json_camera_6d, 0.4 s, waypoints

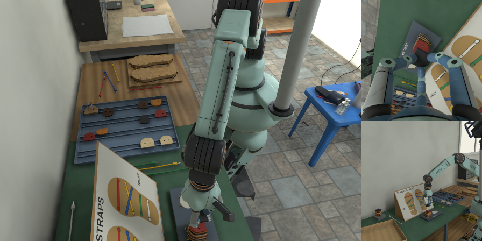R 50 251 678, 0 73 69, -98 12 -13, 28, tips 0 -21 145, 20 11 146, -20 11 146. Base. Camera 797, 0 -73 -69
{"arm": {"position": [0.050, 0.251, 0.678], "rotation": [0.177, 0.675, -0.717, -0.984, 0.121, -0.129], "gripper": 0.028, "thumb": [0.000, -0.021, 0.145], "index": [0.020, 0.011, 0.146], "middle": [-0.020, 0.011, 0.146]}, "base": [0.000, 0.000, 0.000]}

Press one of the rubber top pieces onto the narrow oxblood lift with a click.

{"arm": {"position": [0.049, 0.275, 0.701], "rotation": [0.194, 0.673, -0.714, -0.981, 0.132, -0.142], "gripper": 0.013, "thumb": [0.000, -0.005, 0.137], "index": [-0.001, -0.001, 0.133], "middle": [0.002, -0.001, 0.133]}, "base": [0.000, 0.000, 0.000]}
